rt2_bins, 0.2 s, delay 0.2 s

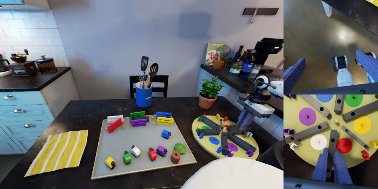R 110 -739 68, 0 1 -100, 77 -64 0, 14. L 396 194 200, 0 0 -100, 0 -100 0, 128. Base. Head -42 31. Camera 137 -60 528, 64 -57 -51, -67 -74 0

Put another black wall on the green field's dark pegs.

0 128 128 128 128 128 128 255 128 128 128 128 128 128 0 128 128 128 128 128
